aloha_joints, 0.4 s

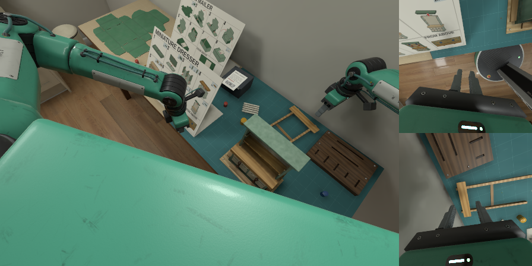R joints 72 42 -89 74 -101 75 -16, 680 -322 141, 0 0 -100, -77 64 -1, 50. L joints 78 49 -110 124 67 -71 31, 421 201 146, 0 0 -100, -76 -65 0, 18. Torso joints 745. Base. Camera 118 20 755, 44 15 -89, 32 -95 0
[1.367, 0.861, -1.913, 2.169, 1.161, -1.246, 0.534, 0.16, 1.255, 0.733, -1.554, 1.299, -1.757, 1.316, -0.286, 0.45, 0.745, 0.000, 0.000, 0.000]

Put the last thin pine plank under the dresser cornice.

[1.368, 0.861, -1.913, 2.167, 1.161, -1.246, 0.534, 0.16, 1.232, 0.711, -1.556, 1.247, -1.761, 1.289, -0.312, 0.43, 0.745, 0.000, 0.000, 0.000]
